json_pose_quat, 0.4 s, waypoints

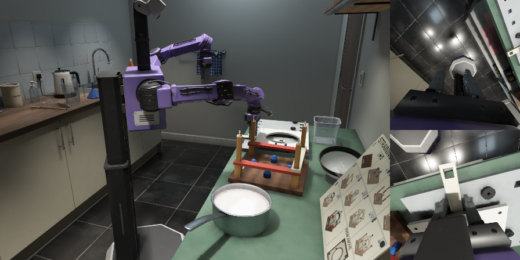R 594 -9 45, 0 0 -100, 56 83 0, 44. L 411 345 302, 0 1 -100, 24 -97 -1, 42. Base. Camera 45 -1389 578, 16 93 -32, 98 -17 -2
{"right": {"position": [0.594, -0.009, 0.045], "rotation": [0.000, -0.290, -0.957, 0.001], "gripper": 0.044}, "left": {"position": [0.411, 0.345, 0.302], "rotation": [0.003, -0.993, -0.119, 0.000], "gripper": 0.042}, "base": [0.000, 0.000, 0.000]}

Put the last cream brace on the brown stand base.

{"right": {"position": [0.594, -0.009, 0.035], "rotation": [-0.001, -0.290, -0.957, 0.000]}}
